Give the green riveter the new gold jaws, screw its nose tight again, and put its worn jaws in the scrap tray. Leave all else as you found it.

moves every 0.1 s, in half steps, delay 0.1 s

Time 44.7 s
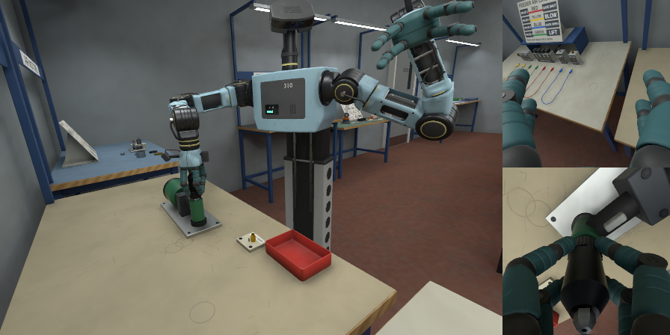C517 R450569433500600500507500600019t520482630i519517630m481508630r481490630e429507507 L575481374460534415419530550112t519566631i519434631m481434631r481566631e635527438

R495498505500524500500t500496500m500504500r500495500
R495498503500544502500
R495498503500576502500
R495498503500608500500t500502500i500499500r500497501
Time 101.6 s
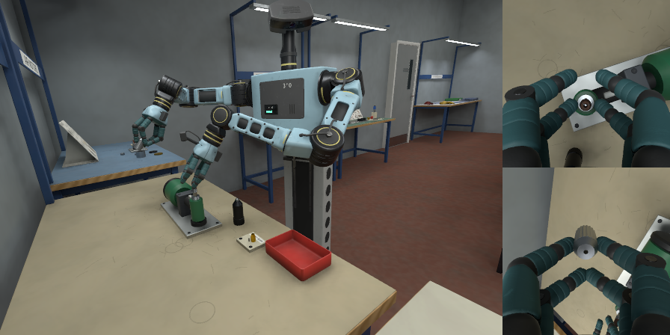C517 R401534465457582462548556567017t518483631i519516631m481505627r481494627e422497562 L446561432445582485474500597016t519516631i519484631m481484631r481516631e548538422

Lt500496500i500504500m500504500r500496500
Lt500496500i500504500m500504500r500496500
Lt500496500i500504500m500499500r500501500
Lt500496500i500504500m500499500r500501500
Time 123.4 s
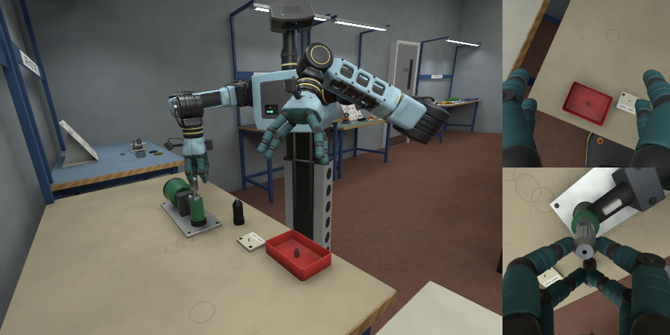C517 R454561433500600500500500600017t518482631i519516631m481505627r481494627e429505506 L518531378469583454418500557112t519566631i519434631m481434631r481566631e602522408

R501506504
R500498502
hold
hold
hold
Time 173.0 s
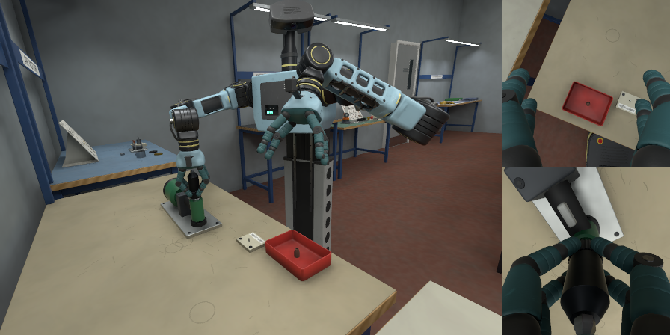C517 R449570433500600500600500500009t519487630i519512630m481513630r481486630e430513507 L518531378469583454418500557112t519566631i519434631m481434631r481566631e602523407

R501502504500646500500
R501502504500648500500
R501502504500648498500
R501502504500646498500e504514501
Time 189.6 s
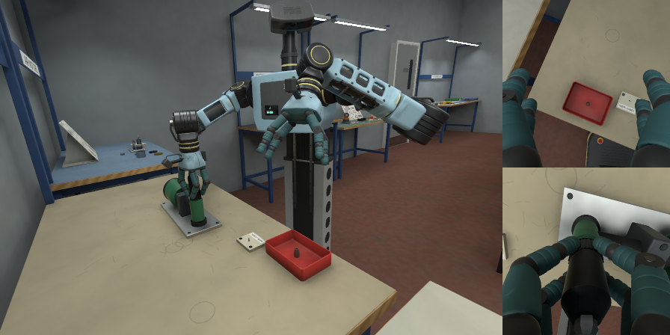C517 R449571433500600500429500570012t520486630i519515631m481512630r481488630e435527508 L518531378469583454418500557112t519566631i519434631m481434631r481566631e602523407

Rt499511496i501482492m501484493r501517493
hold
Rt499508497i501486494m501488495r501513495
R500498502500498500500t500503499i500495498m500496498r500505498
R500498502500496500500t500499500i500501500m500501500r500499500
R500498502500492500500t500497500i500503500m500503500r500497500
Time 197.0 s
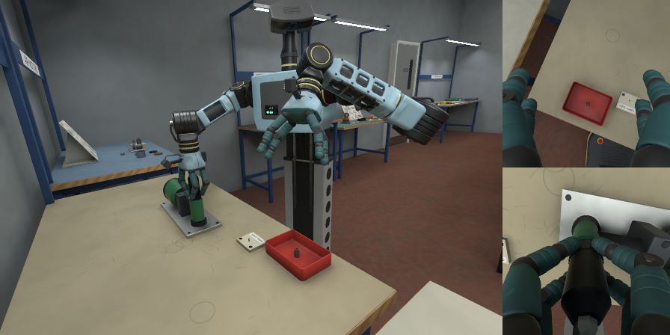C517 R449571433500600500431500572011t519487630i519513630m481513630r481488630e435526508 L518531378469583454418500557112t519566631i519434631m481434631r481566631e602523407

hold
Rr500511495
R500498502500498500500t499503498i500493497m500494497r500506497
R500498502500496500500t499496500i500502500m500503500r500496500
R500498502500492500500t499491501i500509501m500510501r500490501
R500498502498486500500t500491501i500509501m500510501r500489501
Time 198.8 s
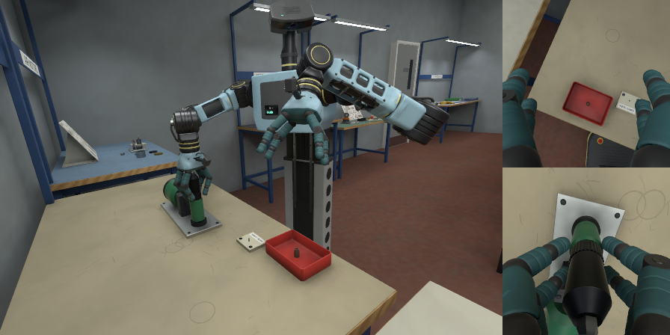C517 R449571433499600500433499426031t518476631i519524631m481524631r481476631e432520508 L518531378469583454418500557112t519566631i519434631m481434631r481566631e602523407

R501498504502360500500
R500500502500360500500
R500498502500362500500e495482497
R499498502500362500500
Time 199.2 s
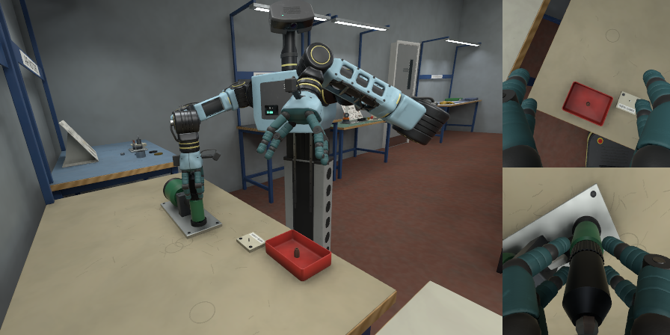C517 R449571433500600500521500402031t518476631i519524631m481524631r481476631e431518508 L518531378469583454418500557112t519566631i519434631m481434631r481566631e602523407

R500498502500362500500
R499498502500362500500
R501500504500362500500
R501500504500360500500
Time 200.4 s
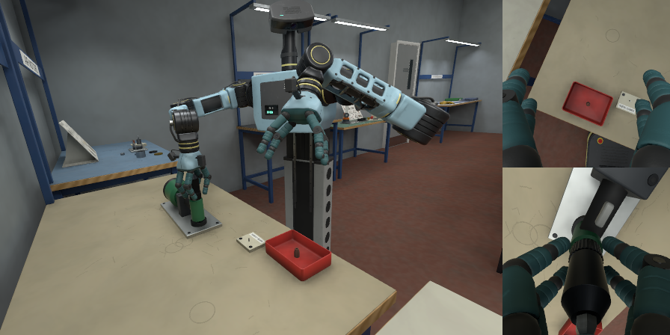C517 R449571433500600500540500592031t518476631i519524631m481524631r481476631e430512507 L518531378469583454418500557112t519566631i519434631m481434631r481566631e602523408

hold
hold
hold
R499498502498502500500t500505500i500495500m500494500r500505500
Re498492500
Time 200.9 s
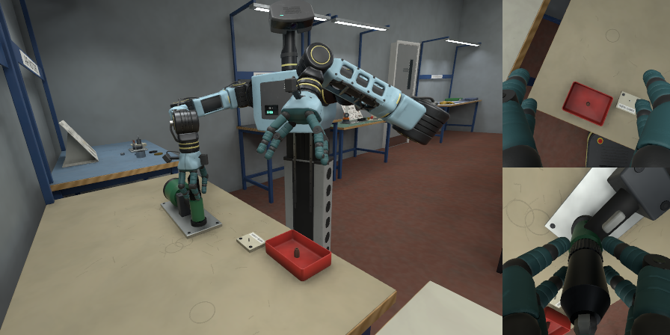C517 R449571433500600500520500598031t518476631i519524631m481524631r481476631e430512507 L518531378469583454418500557112t519566631i519434631m481434631r481566631e602523408

R500498502500504500500t500505500i500495500m500494500r500505500
R500498502500504500500t500505500i500495500m500494500r500505500
R500498502500506500500t500505500i500495500m500494500r500505500
R500500502500512500500t500499500i500495500m500494500r500505500
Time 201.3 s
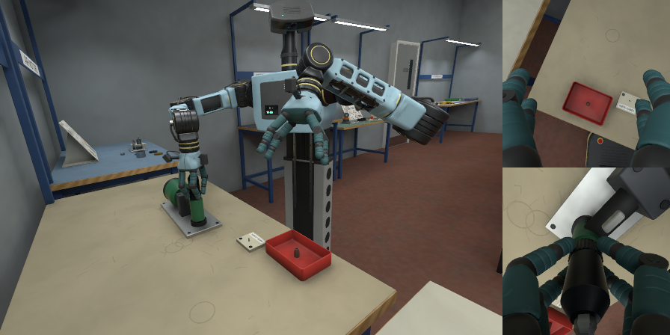C517 R449571433500600500522500598020t518482631i519518631m481517631r481482631e429511507 L518531378469583454418500557112t519566631i519434631m481434631r481566631e602523407

R501500504500528500500t500499500i500499500m500499500r500505500
R500500502500550500500t500504499i500495498m500494498r500504499
R500500502500584500500t500512496i500486495m500485494r500512495
R500500502500612500500t500518493i500478489m500476488r500521489
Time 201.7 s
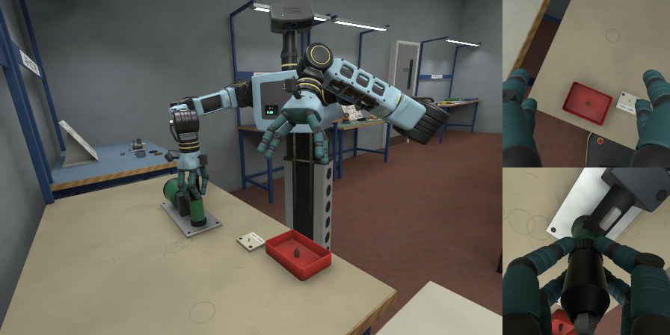C517 R449571433500600500532500595018t518482631i519516632m481515632r481485632e430511507 L518531378469583454418500557112t519566631i519434631m481434631r481566631e602523407

R501498504500632500500t500518492i500475487m500475486r500524487
R501498504500638500500m500476487e502506500
R501498504500640500500t499515493
R501498504500642500500
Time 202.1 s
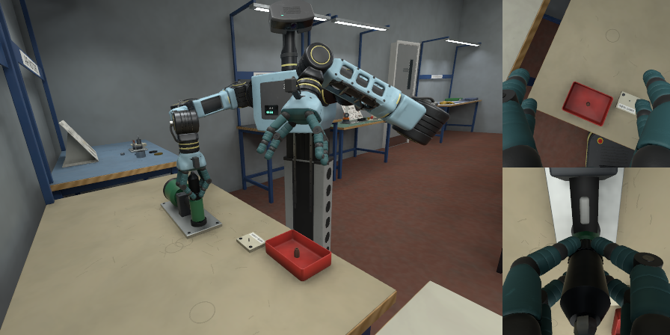C517 R449571433500600500589500546009t519487630i519513630m481511630r481488630e430513507 L518531378469583454418500557112t519566631i519434631m481434631r481566631e602523407

R501496504500642500500
R501498504500642500500
R501496504500640500500e502506500
R501496504498640500500
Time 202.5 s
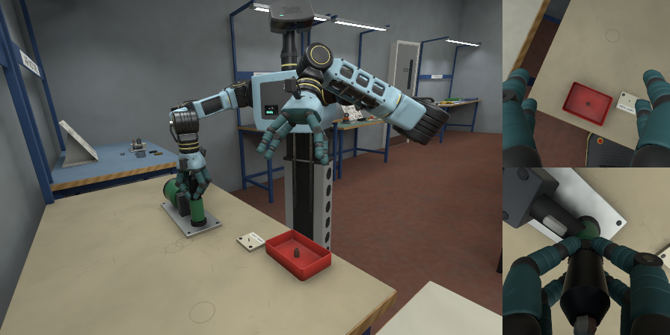C517 R449571433500600500593500463009t519487630i519513630m481511630r481488630e430515507 L518531378469583454418500557112t519566631i519434631m481434631r481566631e602523408

R501496504500640500500
R501498504500642500500
R501498504500642500500
R501496504498642500500
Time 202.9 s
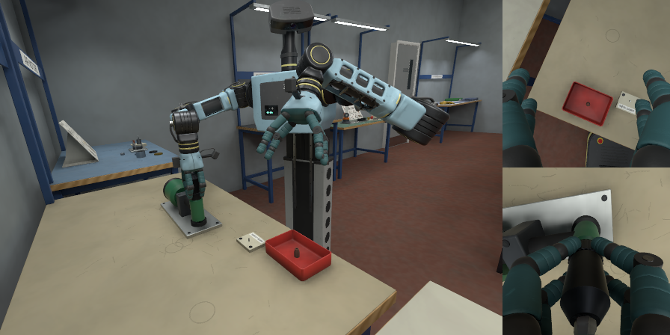C517 R449572433500600500533500406009t519487630i519513630m481511630r481488630e431517507 L518531378469583454418500557112t519566631i519434631m481434631r481566631e602523407

R501496504498640500500e504510499
R503496503500632500500
R503496503500594500500
hold
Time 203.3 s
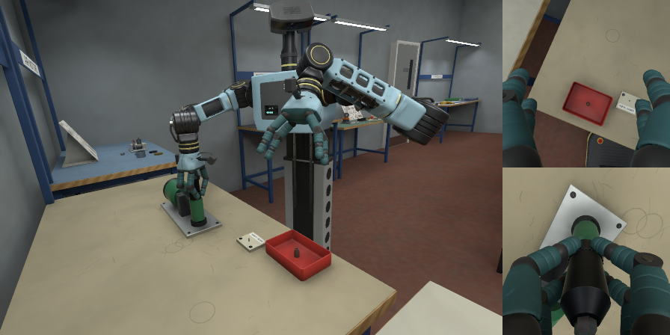C517 R449572433500600500451500413009t519487630i519513630m481511630r481488630e431519508 L518531378469583454418500557112t519566631i519434631m481434631r481566631e602523407

R503496503498516500500
hold
hold
R503496503500510500500
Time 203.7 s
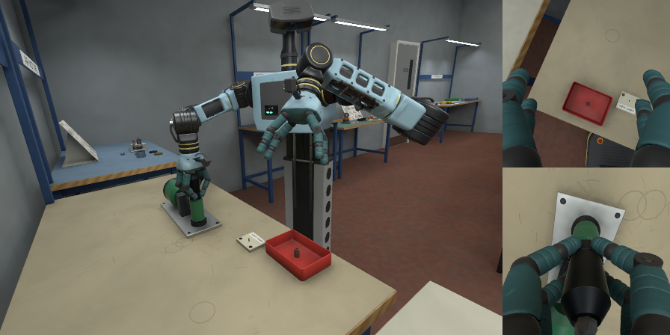C517 R449572433499600500434500425009t519487630i519513630m481511630r481488630e432520508 L518531378469583454418500557112t519566631i519434631m481434631r481566631e602523407

R503496503500520500500
R503496503500528498500
R503496503500532498500
R503496503500532500500
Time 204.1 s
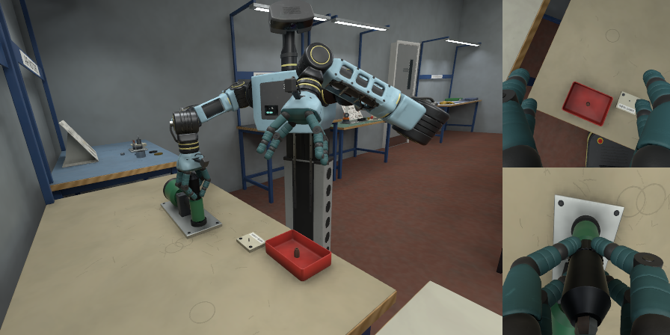C517 R449572433500600500426500432009t519487630i519513630m481511630r481488630e432520508 L518531378469583454418500557112t519566631i519434631m481434631r481566631e602523407

R503496503500532500500
R503496503500532500500
R503496503500532500500
R503496503500532500500
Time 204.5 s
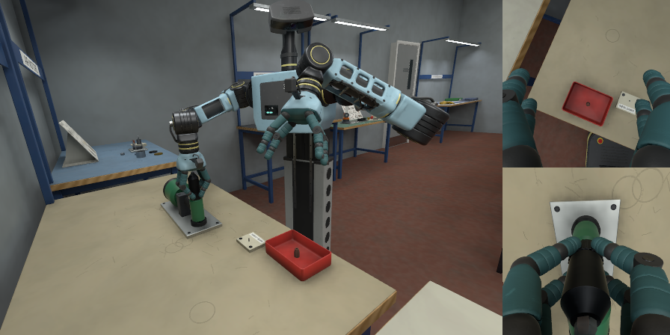C517 R449572433500600500414500448009t519487630i519513630m481511630r481488630e432521508 L518531378469583454418500557112t519566631i519434631m481434631r481566631e602523407

R503496503500532500500
R503496503500534500500
R503496503500534500500e500498500
R503496503500532500500
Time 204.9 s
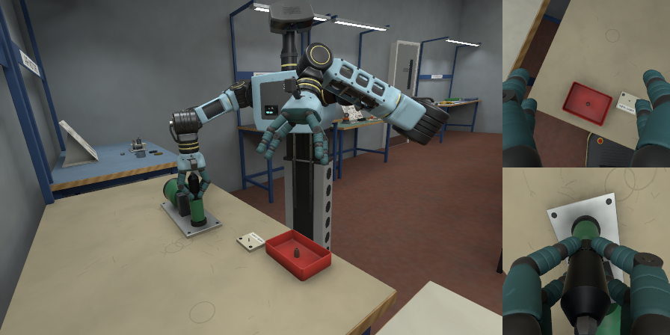C517 R449572433500600500406500466009t519487630i519513630m481512630r481488630e433522508 L518531378469583454418500557112t519566631i519434631m481434631r481566631e602523407

R503496503500532500500
R502496501500532500500
R502496501498534500500
R502496501498534500500
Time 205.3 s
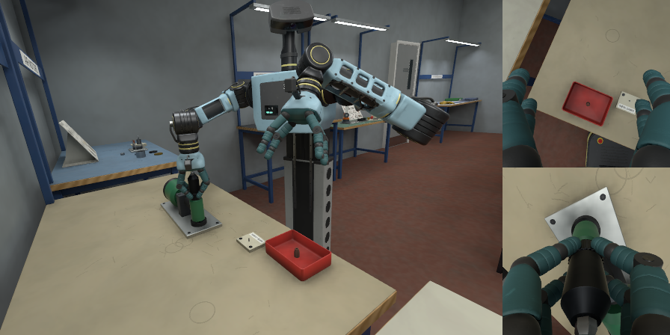C517 R449572433500600500401500486009t519487630i519513630m481512630r481488630e433522508 L518531378469583454418500557112t519566631i519434631m481434631r481566631e602523407

R502496501500532500500
R502496501500522500500
hold
hold
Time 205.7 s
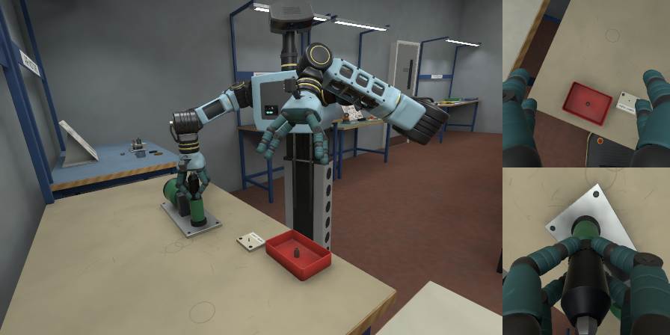C517 R449572433500600500400500504009t519487630i519512630m481512630r481488630e433523508 L518531378469583454418500557112t519566631i519434631m481434631r481566631e602523407

hold
R502496501500514500500
R502496501500524500500
R502496501500534500500
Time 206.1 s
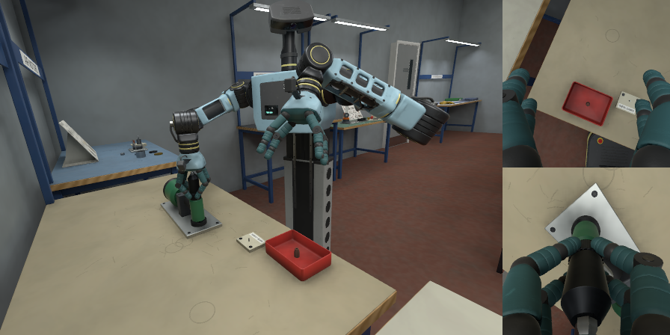C517 R449572433499600500400499509009t519487630i519512630m481512630r481488630e433523508 L518531378469583454418500557112t519566631i519434631m481434631r481566631e602523407

R502496501500536498500
R502496501500536498500
R500498502500496500500
Ri500479489m500476487r500520490
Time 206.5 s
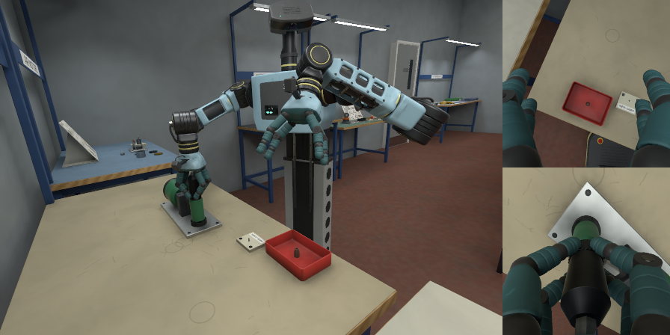C517 R449572433500600500403500526008t519487630i519512630m481512630r481489630e434524508 L518531378469583454418500557112t519566631i519434631m481434631r481566631e602523407

hold
hold
hold
R502498501500498500500t499510496i500483492m500482491r500516492
R502498501500492500500t500504499i500494498m500494498r500506498
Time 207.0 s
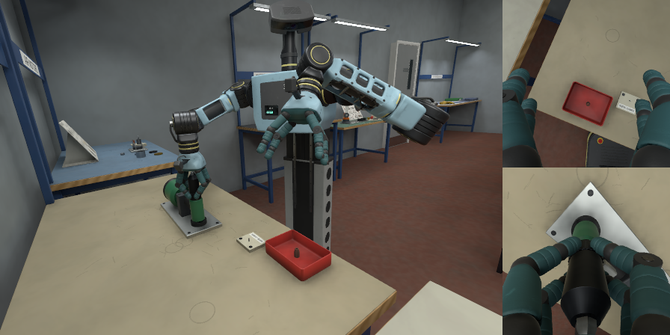C517 R449572433500600500402500518008t519488629i519512630m481511630r481489630e434524508 L518531378469583454418500557112t519566631i519434631m481434631r481566631e602523407

R500498502500490500500t500499500i500501500m500501500r500499500
R500498502500488500500t500497500i500503500m500503500r500497500
R500500502500490500500t499495500i500504500m500505500r500495500
R500500502500492500500t499485501i500514500m500516500r500485500
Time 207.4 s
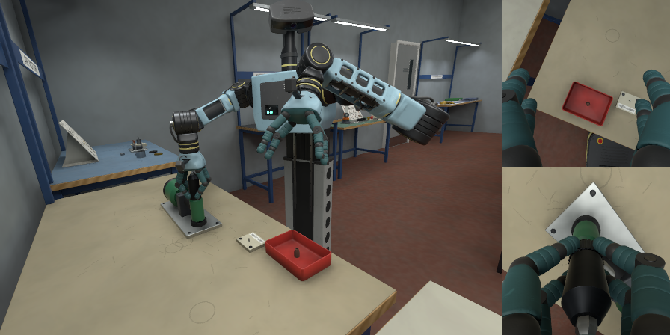C517 R449572433500600500401500512012t520486630i519515631m481513631r481486630e433524508 L518531378469583454418500557112t519566631i519434631m481434631r481566631e602523407

Rt499483501i500516500m500518500r500483500
Rt499489501i500513500
Rt500498500i500504500m500504500r500496500
R501498504t500502500m500499500
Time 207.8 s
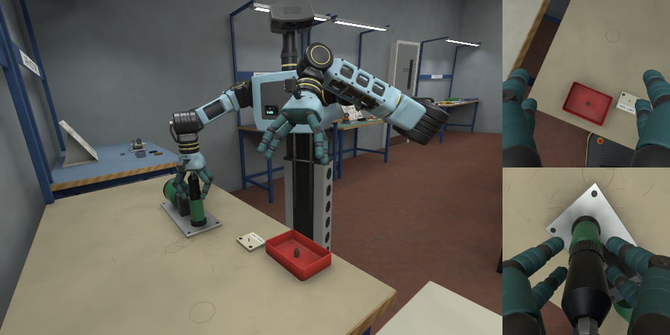C517 R449572433500600501400500508044t519470631i519530631m481531631r481470630e433524508 L518531378469583454418500557112t519566631i519434631m481434631r481566631e602523407

Ri500498500
R501496504t500493500i500507500m500506500r500493500
R500488502t500480500i500519500m500519500r500481500
R500472502t500471500i500530500m500530500r500470500
R500448502t500474501i500529501m500530500r500472501
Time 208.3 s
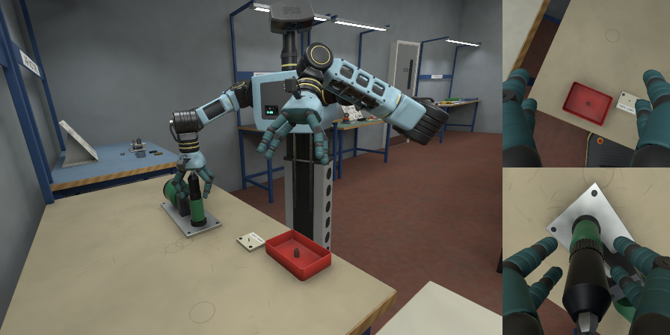C517 R449571433500600500400500508056t519463631i519536631m481536631r481464631e433524508 L518531378469583454418500557112t519566631i519434631m481434631r481566631e602523407

R500424502t500484500i500521499m500521499r500479499
R499400502t500491499i500511499r500489499e487444489
R497386507499500502500e480420492
R482384521494500508500m500501500r500498500e470414513
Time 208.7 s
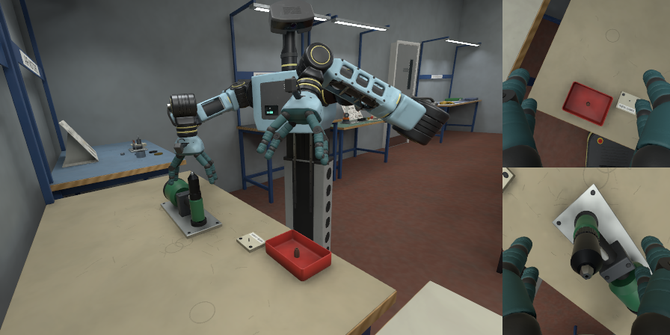C517 R449560433500600500400500508111t519437632i519564631m481565631r481436631e432519506 L518531378469583454418500557112t519566631i519434631m481434631r481566631e602523407

R463394537487500513500e461420544
R441420557480500519500t500499500e454436576
R424444571475500524500
R416464579471500527500
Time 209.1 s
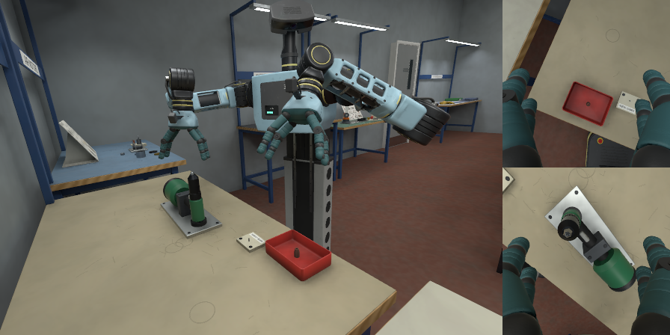C517 R442540439491599491401491509112t519434631i519566631m481566631r481434631e426505513 L518531378468583454418500557112t519566631i519434631m481434631r481566631e602523407

R414472581469500528500
R415476583470500530500
R416476581470500530500
R423478573473500527500
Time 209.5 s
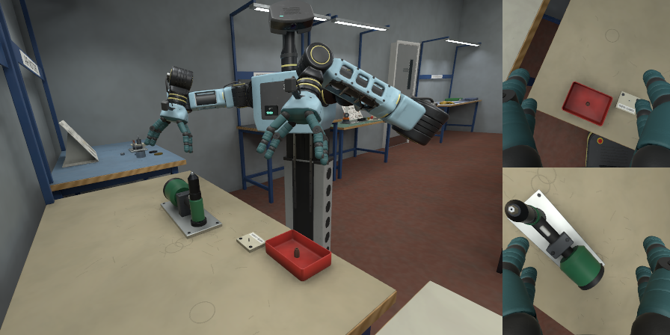C517 R427535452474593472404476511112t519434631i519566631m481566631r481434631e419503535 L518531379468583454418500557112t519566631i519434631m481434631r481566631e602523407

R433480565477500524500
R448486549482500519500
R465490535487500513500
R482494519494500508500
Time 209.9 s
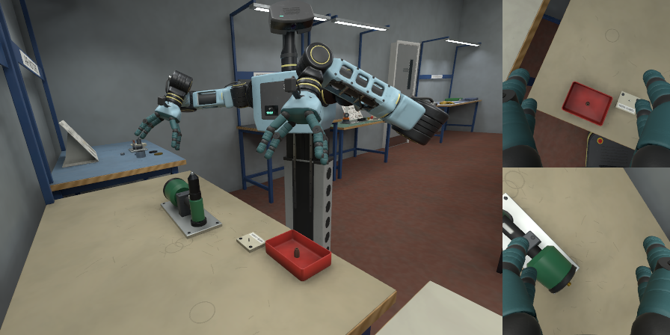C517 R415532462462583460407466516112t519434631i519566631m481566631r481434631e421502556 L518531379469583454418500557112t519566631i519434631m481434631r481566631e602523407

hold
hold
hold
hold
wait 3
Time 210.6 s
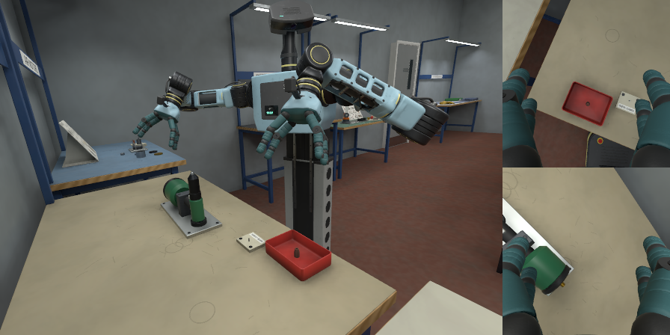C517 R413531464460582458408464516112t519434631i519566631m481566631r481434631e422502561 L518531379469583454418500557112t519566631i519434631m481434631r481566631e602523407

R502500500
hold
hold
hold
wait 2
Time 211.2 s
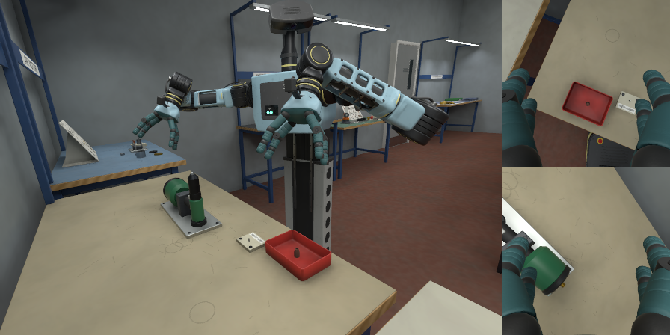C517 R413531464460582458408464516112t519434631i519566631m481566631r481434631e422502560 L518531379469583454418500557112t519566631i519434631m481434631r481566631e602523407

hold
hold
hold
hold
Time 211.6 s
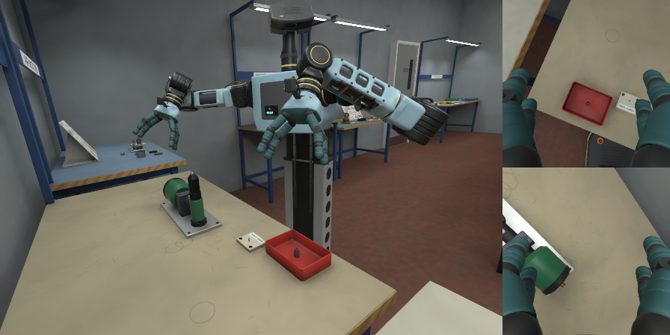C517 R413531464460582458408464516112t519434631i519566631m481566631r481434631e422502560 L518531379469583454418500557112t519566631i519434631m481434631r481566631e602523407

done
